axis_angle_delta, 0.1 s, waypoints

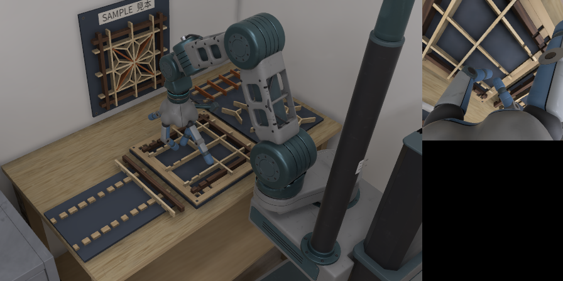R 448 201 882, 0 -2 -100, -10 99 -2, 8, tips 0 -14 158, 129 0 133, 0 13 157, -129 0 133. Base. Camera -408 785 1759, 59 -49 -64, -60 -80 5

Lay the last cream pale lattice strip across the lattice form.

position: -1.3 9.8 0.0; rotation: -0.98 -0.18 0.09 3.1; gripper: 0.8; thumb: 0.0 0.0 0.0; index: 0.0 0.0 0.1; middle: 0.0 0.0 0.0; ring: 0.0 0.0 0.1
base: 0.0 0.0 0.0
